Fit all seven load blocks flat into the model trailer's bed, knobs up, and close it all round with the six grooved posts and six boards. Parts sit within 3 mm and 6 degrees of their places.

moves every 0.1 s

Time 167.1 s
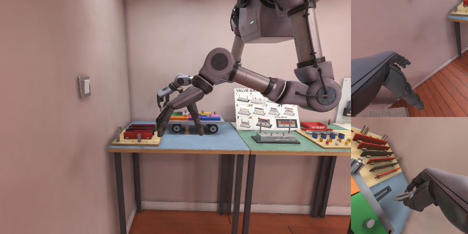C515 R480565595483594530404491472003t515533624i521558626m505545563r488543556l472541551e588509569 L506545395501600490600498491096t515512623i526395624m505394625r484394622l460398603e607519400

hold
hold
hold
hold
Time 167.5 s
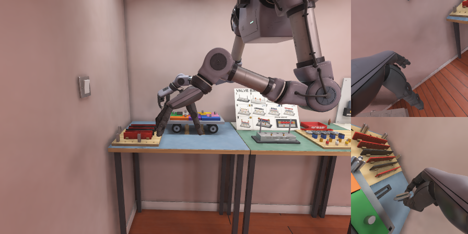C515 R480565595483594530404492472003t515533624i521558626m505545563r488543556l472541551e588509569 L506545395501600491600498491096t515512623i526395624m505394625r484394622l460398603e607519400

hold
hold
R502499502500503500500
R504498505500506500500
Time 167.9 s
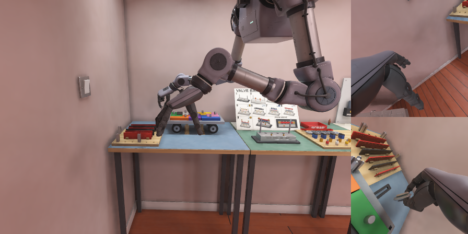C515 R481564596484594530404492475003t515533624i521558626m505545563r488543556l472541551e589509569 L506545395501600491600498491096t515512623i526395624m505394625r484394622l460398603e607519400

R508498508500510500500
R510497511500513500500
R512497513500516500500t501508498
R513497514500518500500
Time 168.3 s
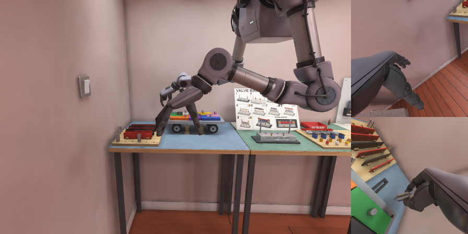C515 R486563601491594532400492495004t514533624i521558626m505545563r488543556l472541551e592509569 L506545395501600491600498491096t515512623i526395624m505394625r484394622l460398603e607519400

R514498515500519500500
R513499515501519500500
R512501514501518500500
R510504511500515500500
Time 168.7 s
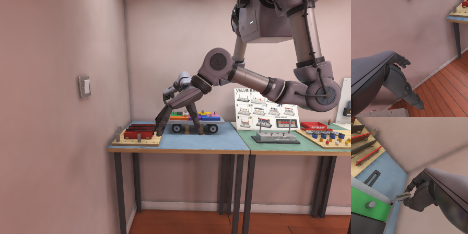C515 R491563607499594534403491522004t514533624i521558626m505545563r488543556l472541551e594509568 L506545395501600491600498491096t515512623i526395624m505394625r484394622l460398603e607519400

R508507508500510500500
R505509504500506500500
R502506502
R500502501501501499500
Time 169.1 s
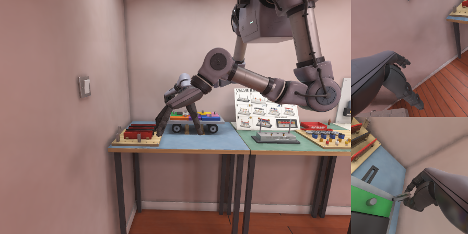C515 R493566609502594534405492529004t514533624i521558626m505545563r488543556l472541551e594510567 L506545395501600490600498491096t515512623i526395624m505394625r484394622l460398603e607519400

hold
R500500499500500500500
hold
hold
hold
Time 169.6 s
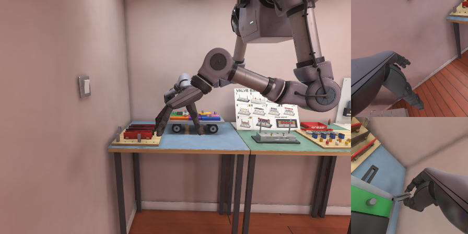C515 R493566609502594534405492529004t514533624i521558626m505545563r488543556l472541551e593511566 L506545395501600491600498491096t515512623i526395624m505394625r484394622l460398603e607519400

R500501500500500502500
R500503500500500503500
hold
R500503500
